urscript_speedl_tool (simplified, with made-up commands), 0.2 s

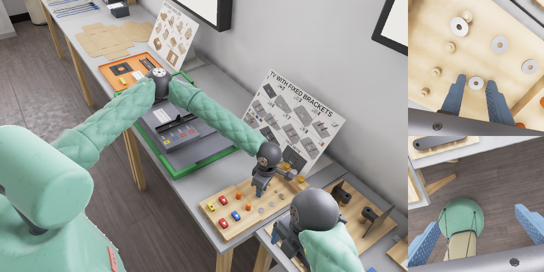R 211 730 334, 0 100 0, 54 0 -84, 110. L 224 1003 732, 0 100 0, -61 0 -80, 31. Camera 1019, 0 69 72, 100 0 0

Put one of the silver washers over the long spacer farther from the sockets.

right: speedl(in_tool([0.002, -0.001, 0.001, 0.00, 0.00, 0.00]), a=5)
right: rq_move(0)
left: speedl(in_tool([-0.003, 0.001, 0.016, 0.00, 0.00, 0.00]), a=5)
left: rq_move(184)
